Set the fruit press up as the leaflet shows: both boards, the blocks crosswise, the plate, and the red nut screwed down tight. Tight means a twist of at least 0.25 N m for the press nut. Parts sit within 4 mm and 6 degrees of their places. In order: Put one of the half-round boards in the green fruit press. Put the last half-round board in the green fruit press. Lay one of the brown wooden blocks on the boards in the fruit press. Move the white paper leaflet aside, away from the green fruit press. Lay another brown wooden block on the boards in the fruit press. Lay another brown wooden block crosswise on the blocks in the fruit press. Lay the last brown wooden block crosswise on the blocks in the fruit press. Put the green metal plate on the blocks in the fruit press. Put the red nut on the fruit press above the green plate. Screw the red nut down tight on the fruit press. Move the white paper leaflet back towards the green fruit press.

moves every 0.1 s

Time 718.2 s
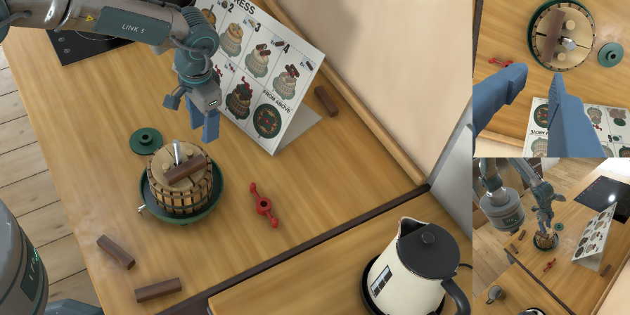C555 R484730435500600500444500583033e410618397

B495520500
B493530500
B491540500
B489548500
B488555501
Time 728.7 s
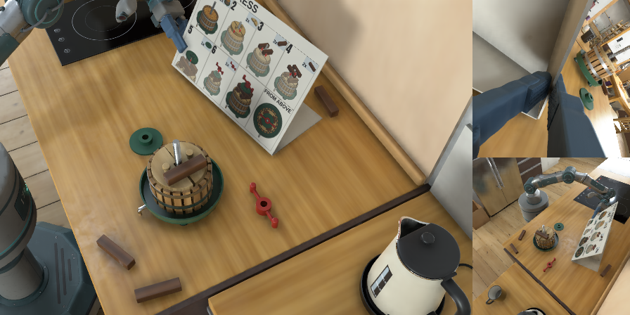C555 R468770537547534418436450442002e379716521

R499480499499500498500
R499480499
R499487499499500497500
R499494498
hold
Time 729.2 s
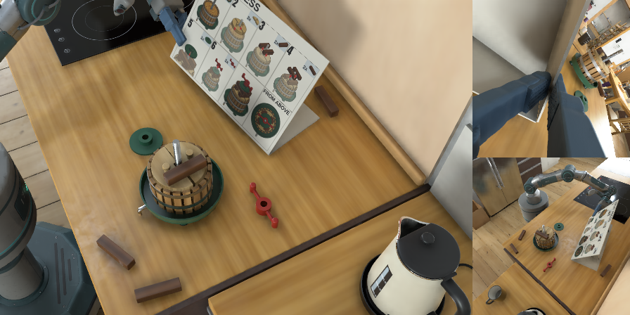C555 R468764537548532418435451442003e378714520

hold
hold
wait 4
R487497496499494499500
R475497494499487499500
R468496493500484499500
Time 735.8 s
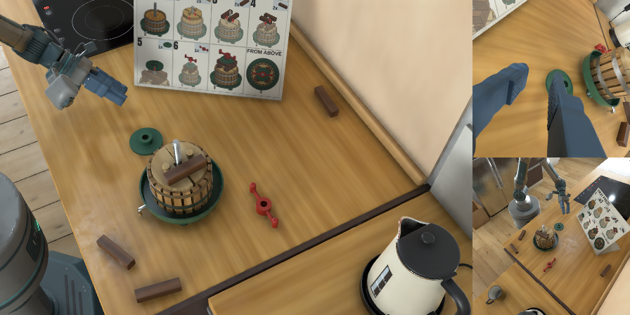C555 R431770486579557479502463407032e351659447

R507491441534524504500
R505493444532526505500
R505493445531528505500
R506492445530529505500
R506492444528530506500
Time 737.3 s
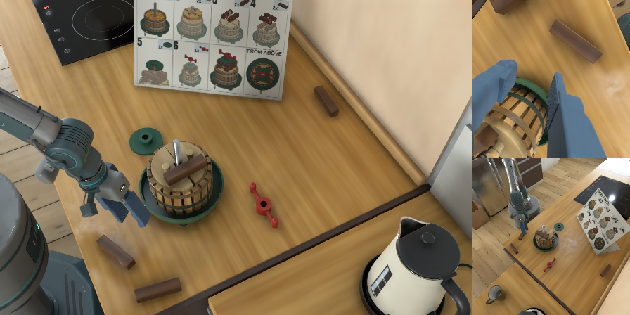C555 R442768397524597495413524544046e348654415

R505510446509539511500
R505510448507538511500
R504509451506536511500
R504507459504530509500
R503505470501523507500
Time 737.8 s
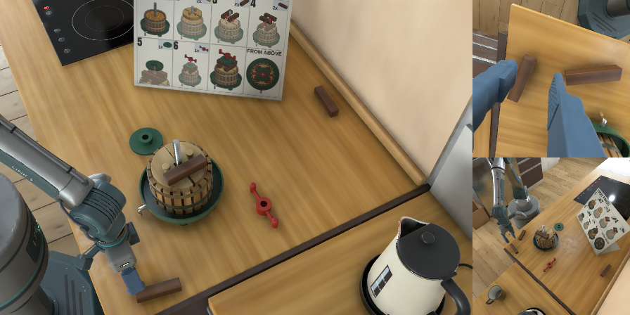C555 R446773370504600501458501591046e368660402

R500502485500512504500
R499500496
R499499500499500500500
R499499501
hold
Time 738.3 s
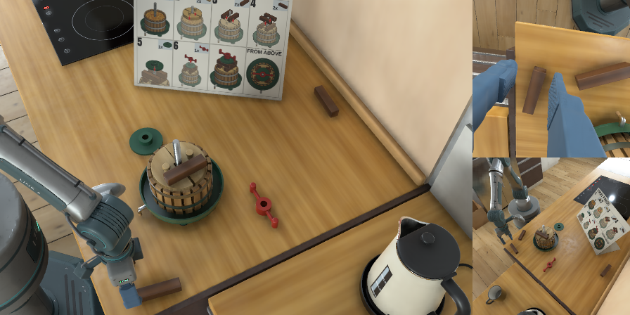C555 R446774366500600501469499595046e371662400

hold
hold
R499499502
R499499503
hold
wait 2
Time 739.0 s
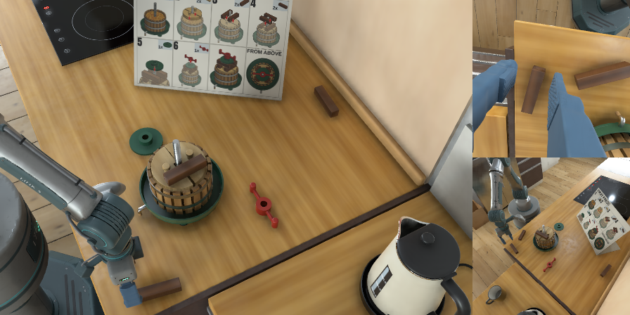C555 R446774367500600501468499595046e371662400

R500510499500501500500
R500522498500502500500
R500527498500502500500
R500524499
R499518499
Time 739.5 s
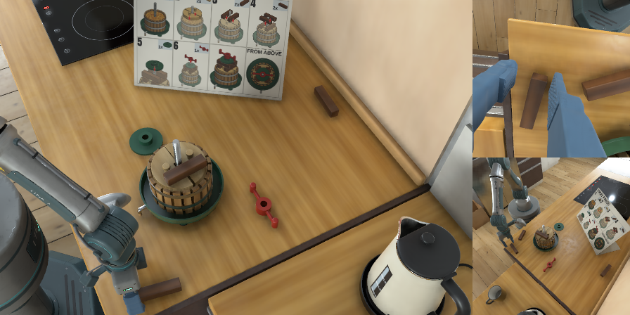C555 R447785366500600501471499596046e377665398

R499512499
R499506499
R499503499
R499500499
hold
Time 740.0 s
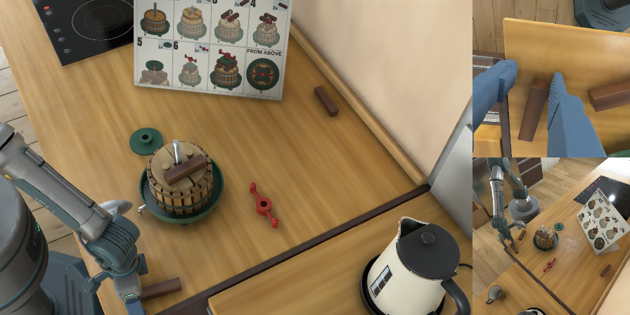C555 R447789365500600501471499596046e379666396

R499498501499500500460
R499498501499500500460
R499498501500500500460
R499499500500500500460
R499499501500500500477
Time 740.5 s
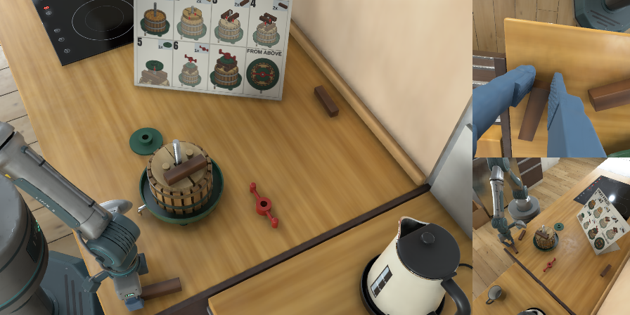C555 R447789365500600500471500596023e379666396

R499499501
R499498501
R499492500
R499486501
R499479501
R499477501
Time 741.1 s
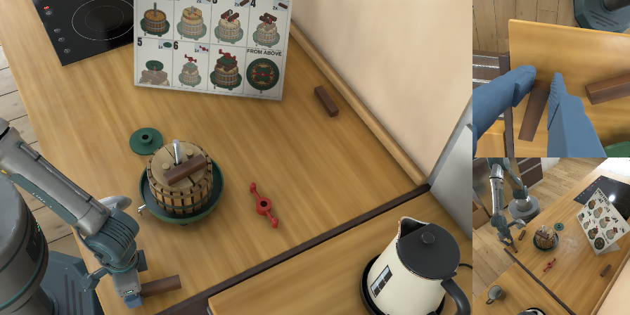C555 R447784365500600500471500596023e376664398

R499483500
hold
hold
hold
R501484519500516500500
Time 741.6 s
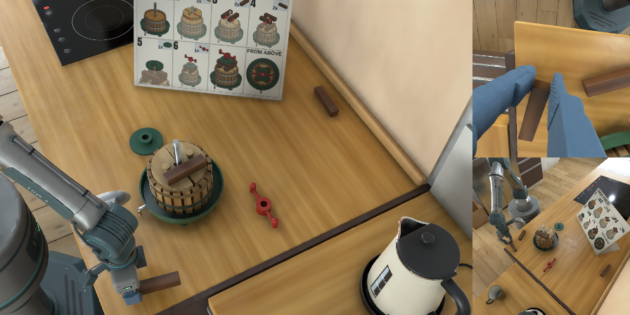C555 R447780365500600500471500596023e375664398

R502469537500532500500
R503461546499538500500
R503462545500538500500
R504463544501538500500
R504463544501538499500
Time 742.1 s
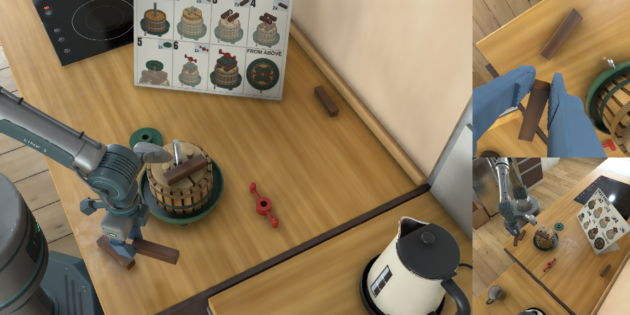C555 R449762386500600499536501593023e366659409

R504463544501538499500
R504462544501538500500
R504462544501538500500
R504463544500538500500
R503463544500538500500
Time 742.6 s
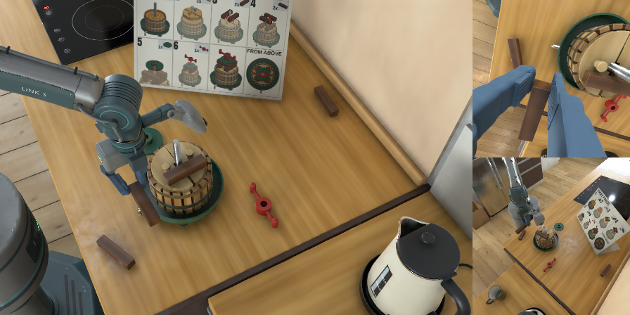C555 R452742410500600500589500547023e359656416

R504463544501538500500
R504464544501538500500
R504466543500538500500
R507472540500537500500
R510481535500534500500
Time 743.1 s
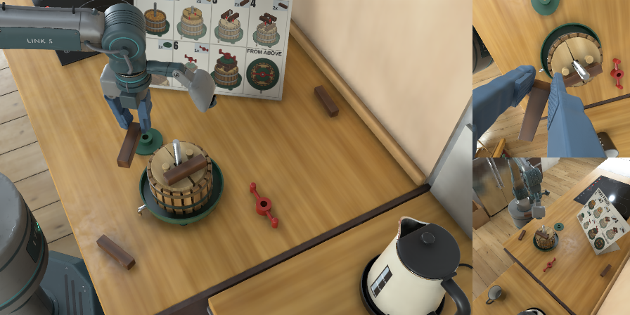C555 R455725433500600500597500477023e361657421

R514495527501531500500
R519508521501528500500
R524523514500525500500
R528534507500522500500
R530541502500519499500
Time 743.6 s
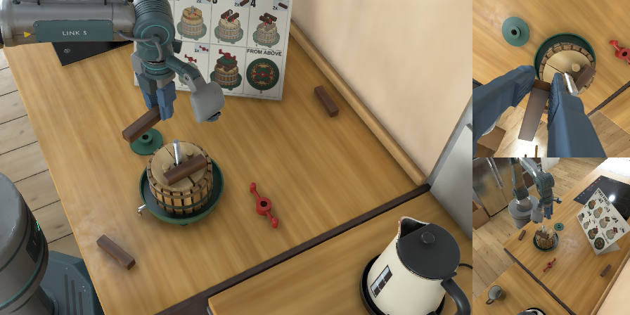C555 R466732443500600500574501433023e374662425

R529543500500517499500
R524537499500513499500
R517527499500509499500
R508513499500505499500
hold
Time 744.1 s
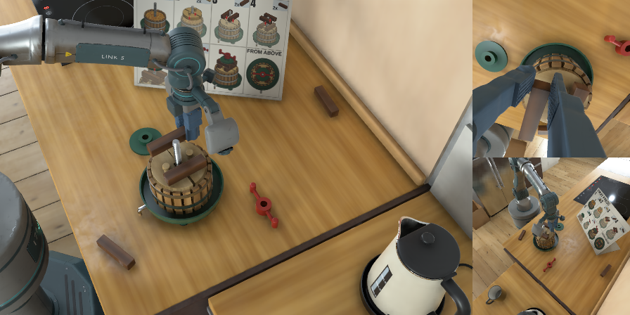C555 R478749443500600501558500418023e386668426

hold
R499498500
R500500499
R502503498
R504507497500501500500
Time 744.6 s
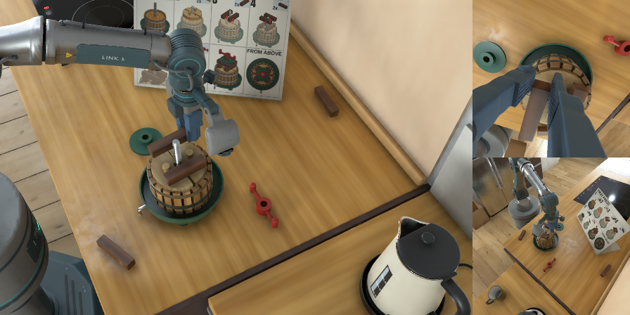C555 R479750443501600500558500418023e386668426

R504511497
R502513497
R499510497
R498507497
R498505498
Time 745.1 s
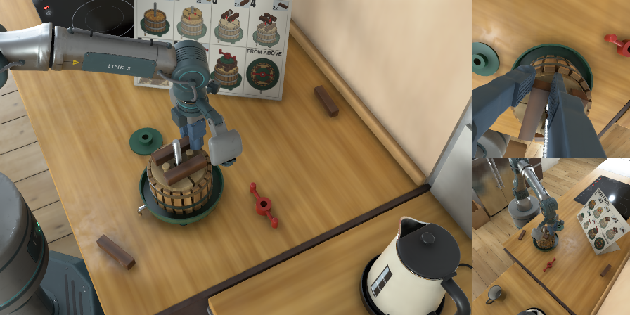C555 R480756441500600501557500418023e388669426

R499504499
R499502500
hold
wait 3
R498499499
hold
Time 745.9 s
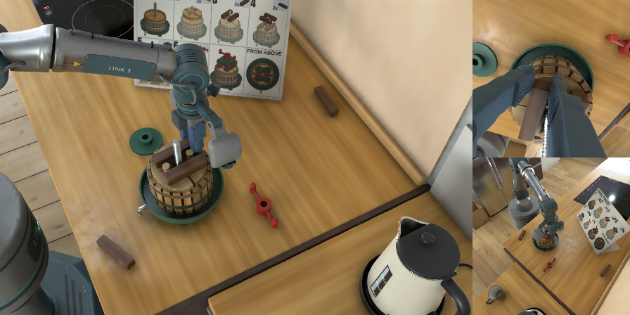C555 R480757441501600500557500418023e388669426

hold
hold
R499499500500500500514
R499499500500500500510
hold
R499499500
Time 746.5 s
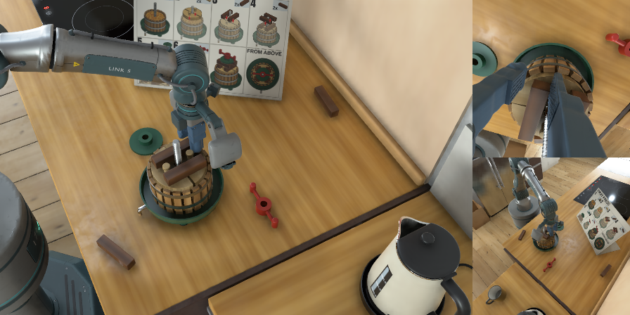C555 R480757441500600501557500418033e388669426

R499497500
R499493499
R500487499
R500481499
R501478501500500499500
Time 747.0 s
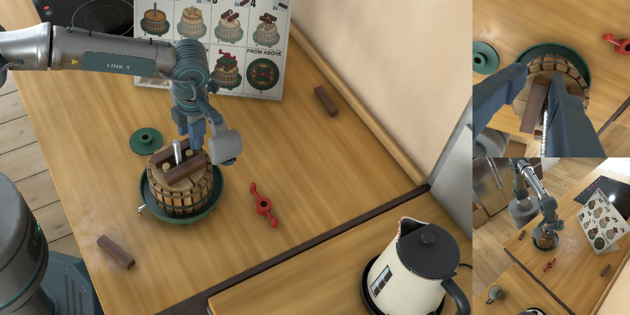C555 R480753441500600501557500418033e388669426

R504478504501500498500
R516486512503500495500
R532500522507500491500
R543512530509500487500
R547516534511500485500
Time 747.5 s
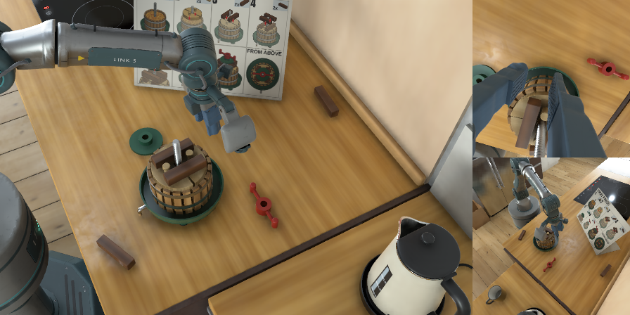C555 R493750449513599509557500418033e392672427

R548515536511499484467
R549516535511499484500
R549516535512500483500
R549516534512500483500
R549514534512500483500
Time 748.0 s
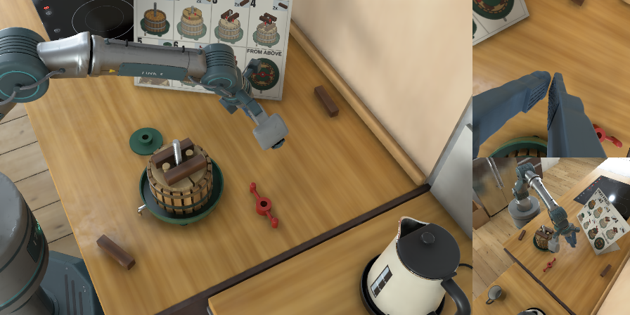C555 R519759468538588528558501418000e403681431

R549515535512500483500
R549515535511500483500
R548514534511501483500
R548514534512501483500
R548514534512500483500
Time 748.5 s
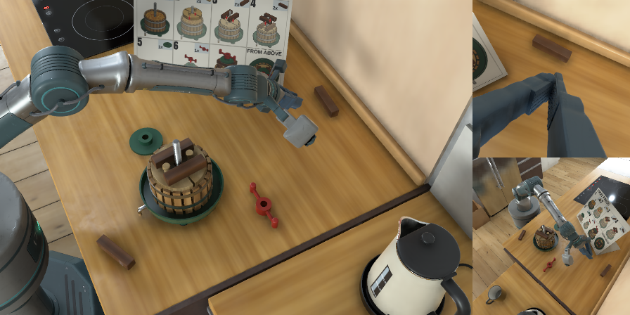C555 R545767486560567543558501418000e417699437

R547514533511500483500
R545512531511500484500
R539510527510501486500
R530507520508501489500
R518503513505500492500
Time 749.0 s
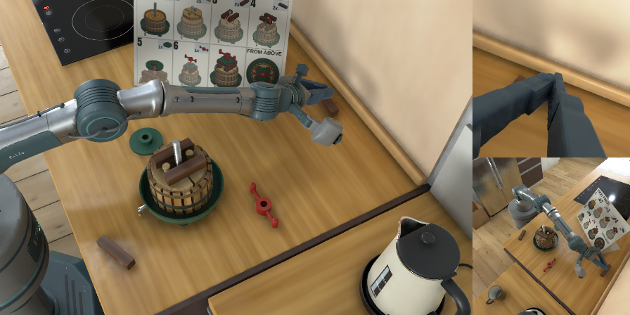C555 R568774501573543552558501418000e429728443

R507500506
hold
hold
hold
hold
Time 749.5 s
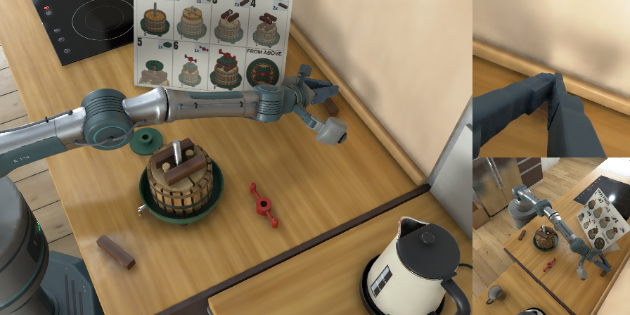C555 R570774503575540554558500419000e430734444

hold
R496499498
hold
R496498498
hold
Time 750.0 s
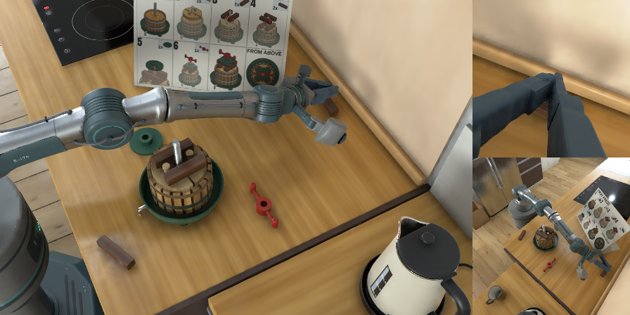C555 R570775503575539554558500419000e430734443

hold
R493506503
R489512506
R490513506
R494510502
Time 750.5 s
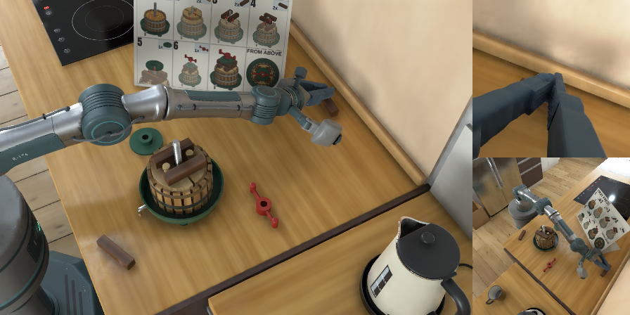C555 R567779505575539554558500419000e429732445

R494508498
R491506494499500501500
R484506489498500503500
R477506485497500505500
R474506482496500507500
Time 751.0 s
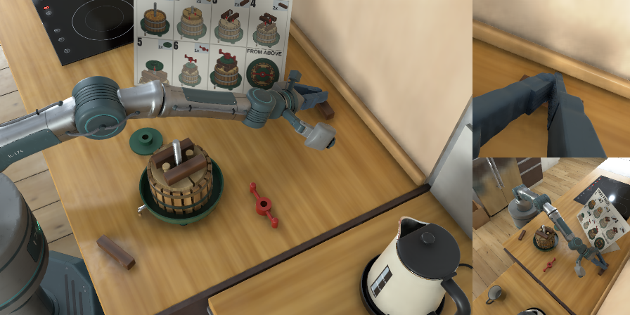C555 R562780502574542553558500419000e427723443

R473506482495500507500
R474506482495500507500
R474506483495500507500
R474506483496500507500
R473507482495500507500
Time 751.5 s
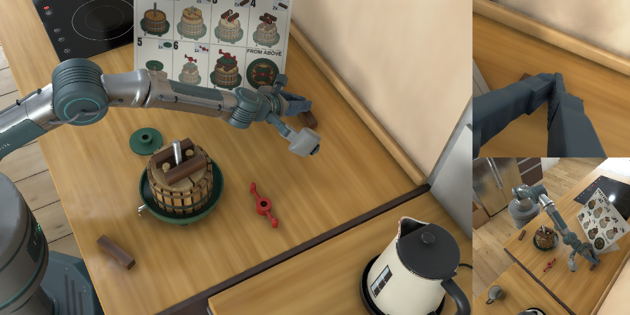C555 R550780493569553549558500418000e421707440

R473506482495500507500
R473506482495500507500
R474507482496500507500
R474507482496499507500
R474507482496499507500
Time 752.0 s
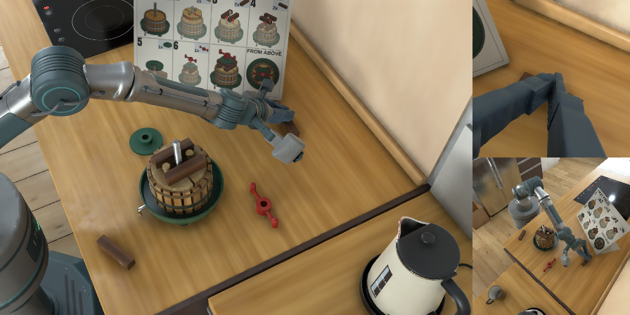C555 R538781485563563545558500419000e415696436

R474507483495500507500
R473507483495500507500
R473507483495500507500
R474507482496500508500
R474507482496500508500
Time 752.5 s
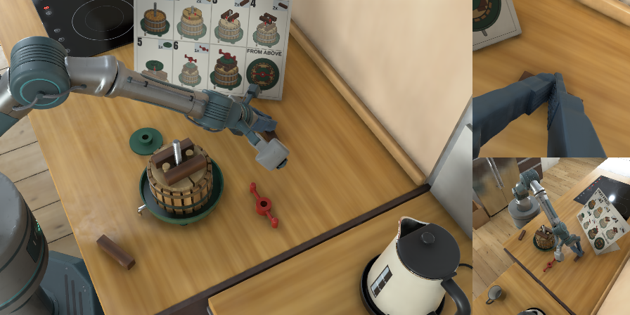C555 R526781476556572540558500418000e409687433

R474507482495500507500
R473507483495500507500
R474506483495500507500
R475506483496500507500
R483506489
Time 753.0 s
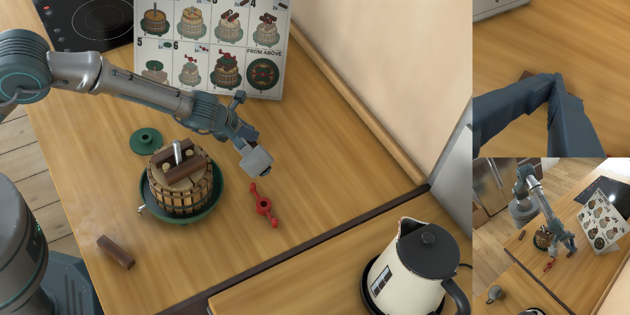C555 R514781468549580534558500418000e402680430

hold
R497506498499500502500
hold
hold
R497494499499499501500
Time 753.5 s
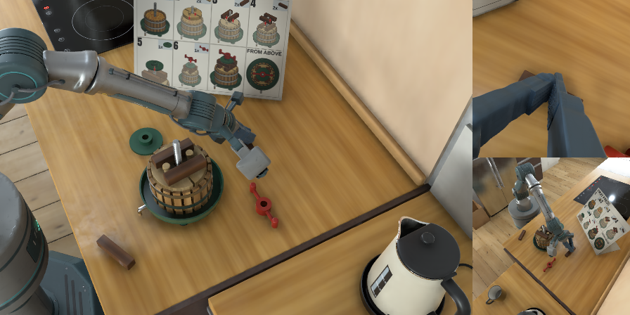C555 R513781467548581534558500418000e402680430

R497484499498498501500
R498478502493492501500
R498482504487485501500
R499490507481476502500
R498496509478468504540
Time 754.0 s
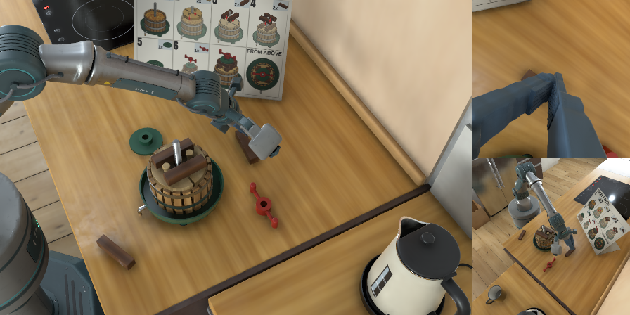C555 R512774469539588528575488434000e401680432

R498498509478465505540
R498498508480466506540
R497498507484470506540
R497498505488475506524
R498498504491479505500
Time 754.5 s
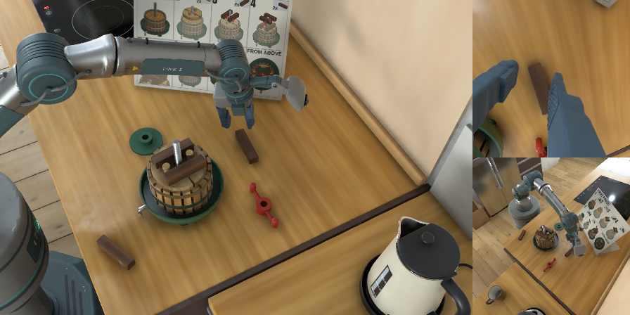C555 R511774473516598512598484493045e411692439

R498498504492481505500
R498499505493482505500
R498499505494482506500
R498498504495482506500
R498498503495483506500
